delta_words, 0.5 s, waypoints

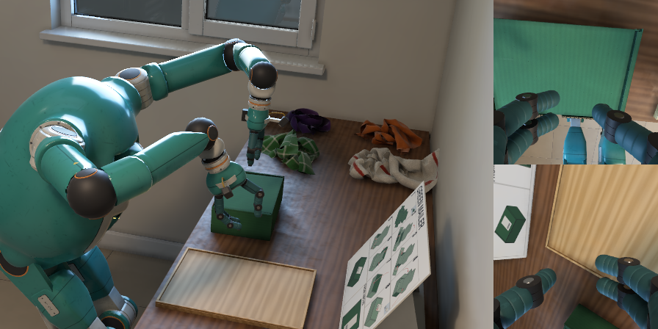R 52 773 1409, 48 88 8, -87 48 -12, 36, tips 0 -27 145, 12 26 146, -12 27 146. L 67 767 1741, -5 100 0, -16 0 -99, 29, tips 0 24 146, 12 -22 147, -12 -23 146. Base. Camera 1787, 3 41 91, 100 -7 0

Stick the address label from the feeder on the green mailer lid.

R right 0 tipaway 0 close 1t500499500i500499500m500500500 L right 0 tipaway 0 open 1t500500500i500500500m500500499 B494447502
